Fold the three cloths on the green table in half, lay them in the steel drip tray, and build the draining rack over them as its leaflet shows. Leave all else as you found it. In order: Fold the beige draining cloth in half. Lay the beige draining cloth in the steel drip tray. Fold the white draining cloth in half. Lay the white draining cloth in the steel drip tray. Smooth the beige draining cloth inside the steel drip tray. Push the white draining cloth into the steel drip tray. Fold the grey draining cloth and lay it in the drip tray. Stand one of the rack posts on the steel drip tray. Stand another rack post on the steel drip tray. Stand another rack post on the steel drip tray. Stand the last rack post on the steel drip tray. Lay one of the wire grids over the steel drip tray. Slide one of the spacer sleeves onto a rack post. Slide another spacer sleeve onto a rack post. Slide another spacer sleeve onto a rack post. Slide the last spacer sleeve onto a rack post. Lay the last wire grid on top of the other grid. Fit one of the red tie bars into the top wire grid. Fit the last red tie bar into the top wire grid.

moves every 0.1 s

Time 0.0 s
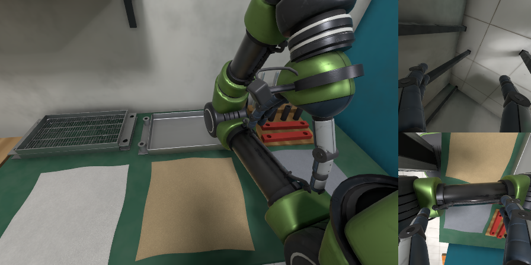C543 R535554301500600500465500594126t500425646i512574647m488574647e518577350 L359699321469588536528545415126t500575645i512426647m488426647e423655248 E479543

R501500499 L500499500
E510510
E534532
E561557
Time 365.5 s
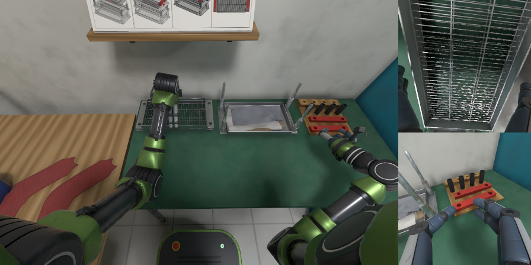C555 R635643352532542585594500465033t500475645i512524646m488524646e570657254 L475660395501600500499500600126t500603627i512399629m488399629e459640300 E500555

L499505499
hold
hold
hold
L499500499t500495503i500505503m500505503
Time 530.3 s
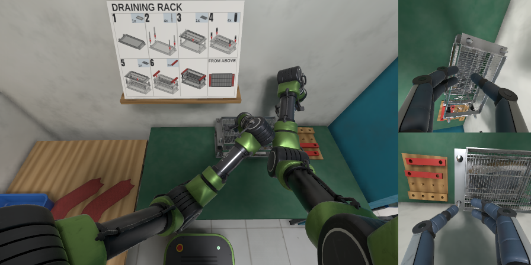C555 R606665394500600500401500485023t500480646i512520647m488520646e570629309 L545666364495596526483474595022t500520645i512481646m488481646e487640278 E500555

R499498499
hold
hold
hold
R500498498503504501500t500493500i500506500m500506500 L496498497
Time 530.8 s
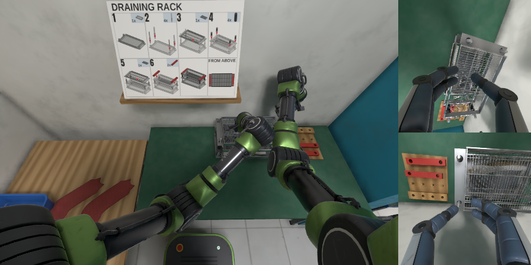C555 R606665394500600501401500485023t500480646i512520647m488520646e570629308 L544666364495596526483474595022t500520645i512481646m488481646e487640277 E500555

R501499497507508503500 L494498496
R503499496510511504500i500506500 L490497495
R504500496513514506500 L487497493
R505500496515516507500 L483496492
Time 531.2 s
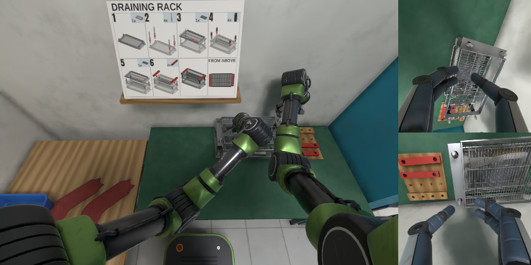C555 R607665393495599513400495499035t500473646i512526647m488525646e571632305 L541665362495596526483474595022t500520645i512481646m488481646e485641276 E500555

R507501495517518507500m500501500 L480496491
R508501495519520508500 L477495489
R510501495520522509500 L474495488
R511502494522524510500 L471495487
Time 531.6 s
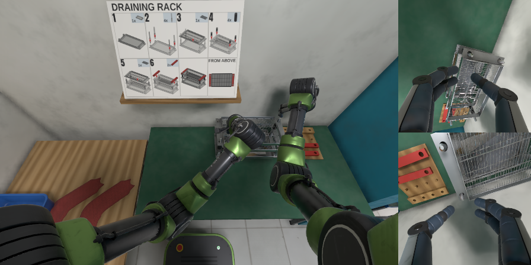C555 R610666393492593536403484520036t500473646i512526647m488526646e573637299 L534664359496596526483473595022t500520645i512481646m488481646e480645273 E500555

R513502494523526511500 L470495487
R516503494523528512500 L468496487
R519503495523530514500 L465496487
R522504495524532515500 L463497488
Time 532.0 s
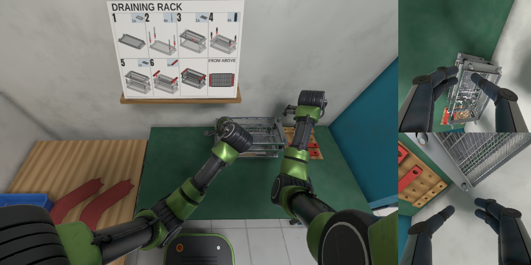C555 R616667392495579562418461543036t500473646i512526647m488526646e574643290 L523663355496596526483473595022t500520645i512481646m488481646e473649269 E500555

R525505495524533516500 L462498488
R526507495524535517500 L461499489
R528506495524536518500 L460499489
R529508494524538519500 L459499490
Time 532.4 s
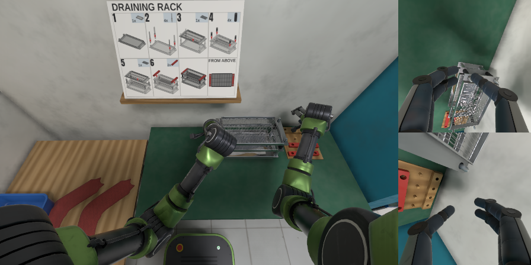C555 R626669392511559580450433556036t500473646i512526647m488526646e575647282 L510662351496596526483474595022t500520645i512481646m488481646e465653264 E500555

R529509493523539520500 L459500490
R530510493523540520500 L459500490
R529511493522540521500 L460500490
R528513492522541522500 L461499491
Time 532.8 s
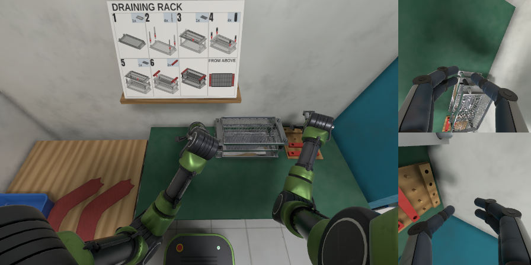C555 R636672390534544583488414550036t500473646i512526647m488526646e575649278 L498662349496596526483474595022t500520645i512481646m488481646e458655258 E500555

R527514490521541523500 L462499492
R526516489520542524500 L464500492
R526518488520542524500 L465500493
R524520487519542524500 L466500494
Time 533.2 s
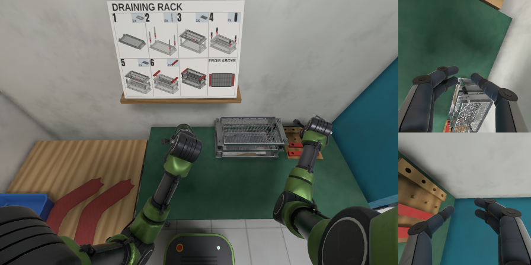C555 R647678387564539567537409518036t500473646i512526647m488526646e575649277 L485662346496596526483474595022t500520645i512481646m488481646e452656252 E500555

R521522486518541525500 L469500495
R515523485517540525500 L471500495
R509524485516540526500 L474500496
R504525484516539526500 L477500497
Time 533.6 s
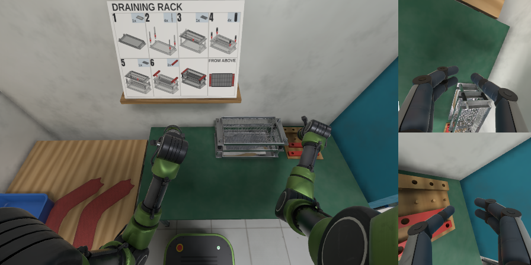C555 R653687381577549541561424477036t500473646i512526647m488526646e577647279 L475663345496596526483474595022t500520645i512481646m488481646e448657247 E500555

R503525484515539526500 L481500497
R502525485514537525500 L485500497
R502524486513536525500 L489500498
R501524488513535525500
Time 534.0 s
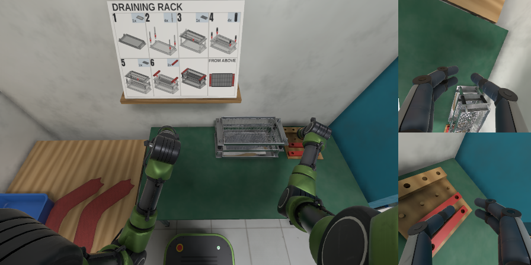C555 R654696376572567517561450439036t500473646i512526647m488526646e579646281 L471663344496596526483474595022t500520645i512481646m488481646e447657245 E500555

R500522490512534524500
R499520491511532524500
R497519492510530523500
R496517493510528522500
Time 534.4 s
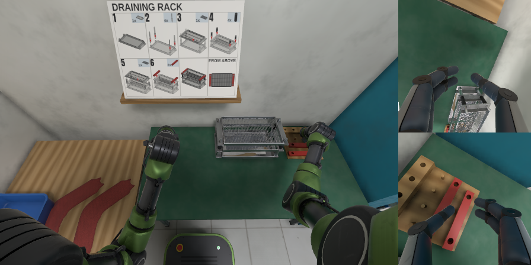C555 R653704373554584503544475414036t500473646i512526647m488526646e583644284 L471663345495596526483474595022t500520645i512481646m488481646e447657244 E500555

R495516493509526520500
R495514493509524519500
R494512494508522517500
R494511494507520516500
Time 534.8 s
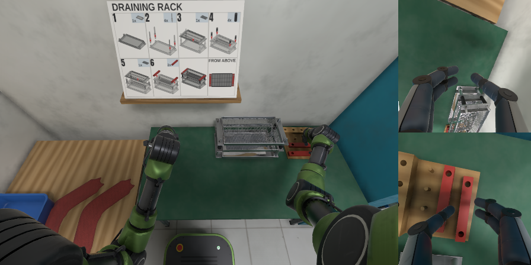C555 R651710371534594499521491403036t500473646i512526647m488526646e586642285 L471663344495596526483474595022t500520645i512481646m488481646e447657244 E500555

R494510495506518514500
R494509496505515512500
R495507497505512510500
R497504498503508506500
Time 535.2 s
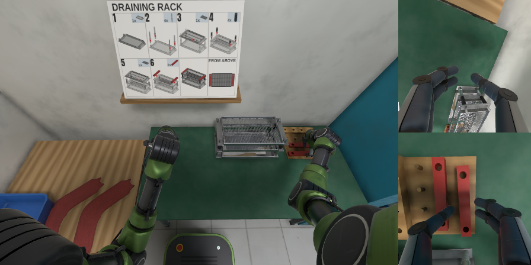C555 R649713370521598500505499400036t500473646i512526647m488526646e587642284 L471663345495596526483474595022t500520645i512481646m488481646e447657244 E500555

hold
hold
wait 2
R499500499
R499503499500501500500
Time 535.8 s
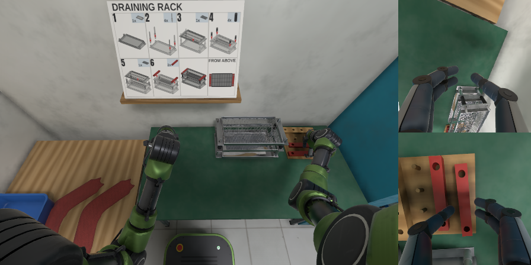C555 R649713370519598500502500400036t500473646i512526647m488526646e588642284 L471663345495596526483474595022t500520645i512481646m488481646e447657244 E500555

R500506499
R500508499
R500510499
R500510499
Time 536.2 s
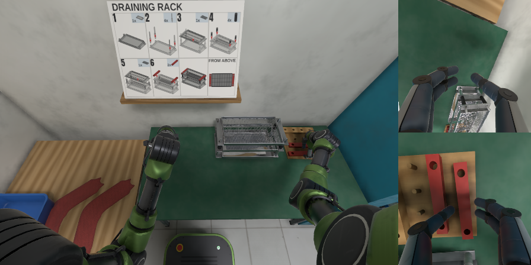C555 R649716370519598500501500400036t500473646i512526647m488526646e588641285 L471663345495596526483474595022t500520645i512481646m488481646e447657244 E500555

R499510499
R499509499
R499508499
R499506499
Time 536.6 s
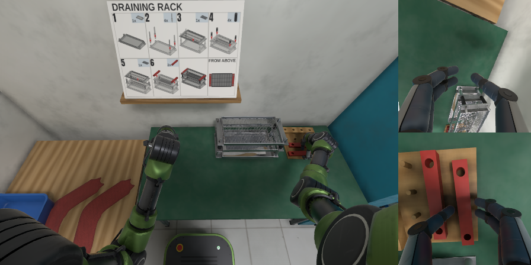C555 R649720370519598500501500400036t500473646i512526647m488526646e589640286 L471663345495596526483474595022t500520645i512481646m488481646e447657244 E500555

R499504499
R499503499
hold
hold
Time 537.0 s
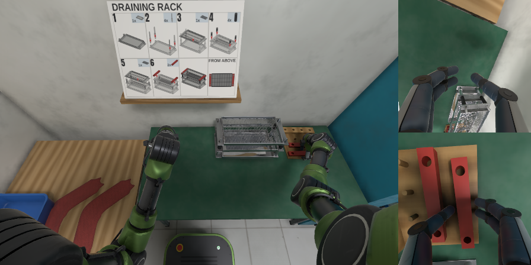C555 R649722370519598500501500400036t500473646i512526647m488526646e589640287 L470663344495596526483474595022t500520645i512481646m488481646e447657244 E500555

hold
Rt500505500i500496500m500496500
Rt500506500i500495500
Ri500495500
Rt500506500i500495500m500496500
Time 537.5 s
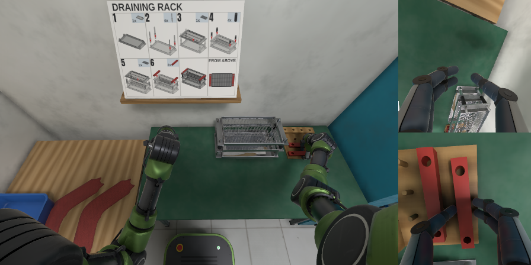C555 R649722370519598500501500400028t500478646i512522647m488524646e589640287 L471663345495596526483474595022t500520645i512481646m488481646e447657245 E500555

Rt500506500i500495500m500496500
Rt500506500i500495500m500496500
Rt500500499i500500499m500496500
Rt500505498i500497499m500499500
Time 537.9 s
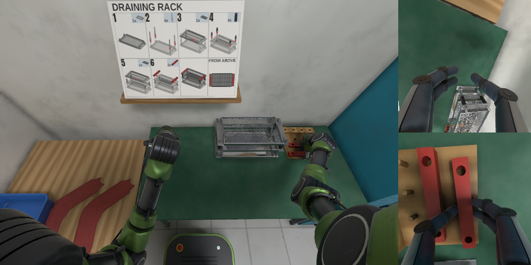C555 R649722370519598500501500400024t500480646i512521647m488521647e589640287 L471663345495596526483474595022t500520645i512481646m488481646e447657245 E500555

Rt500511496i500491497m500494498
Rt500518493i500486496m500489496
Rt500518492i500485495m500487496
Ri500485495
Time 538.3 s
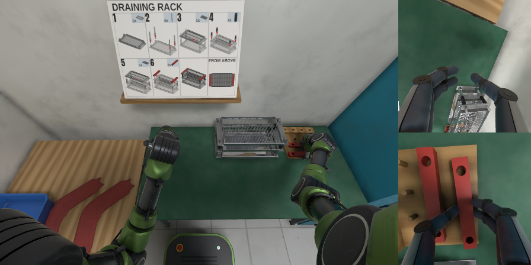C555 R649722370519598500501499400020t500483645i512520647m488521646e589640287 L471663345495596526483474595022t500520645i512481646m488481646e447657245 E500555

Rt500516493i500484495
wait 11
R499497499
R499493499
R499489499t500515494i500484494m500486495
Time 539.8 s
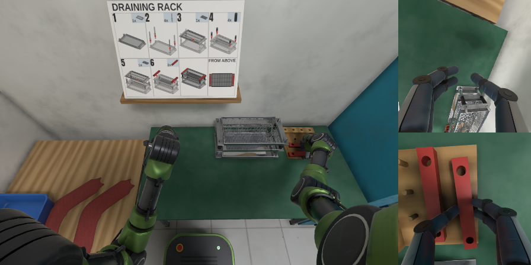C555 R649721370519598500501499400020t500483645i512520647m488521646e589640287 L471663345495596526483474595022t500520645i512481646m488481646e447657244 E500555

R499484499
R499481499
R499478499
R499475500
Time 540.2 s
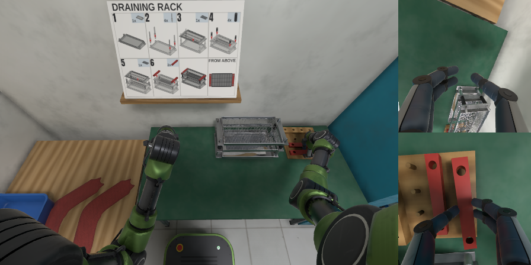C555 R649717370519598500501500400020t500483645i512520647m488521646e588641285 L470663345495596526483474595022t500520645i512481646m488481646e447657244 E500555

R499472500500498500500
R498470501500496500500
R498468502500494500500
R497466503500492500500
